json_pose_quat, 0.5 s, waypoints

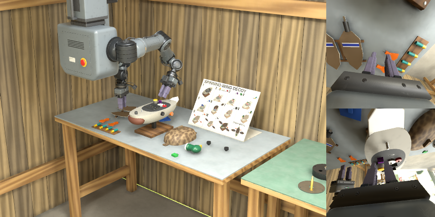R 469 -96 995, -62 0 -78, 0 -100 0, 24. L 331 121 913, 0 0 -100, -96 -26 0, 27. Base. Camera -1668 -2050 1941, 70 64 -34, 67 -74 -1
{"right": {"position": [0.469, -0.096, 0.995], "rotation": [0.001, -0.945, 0.002, 0.328], "gripper": 0.024}, "left": {"position": [0.331, 0.121, 0.913], "rotation": [0.002, -0.795, 0.607, -0.001], "gripper": 0.027}, "base": [0.000, 0.000, 0.000]}

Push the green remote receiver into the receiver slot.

{"right": {"position": [0.472, -0.106, 1.029], "rotation": [-0.002, -0.983, -0.001, 0.183]}}
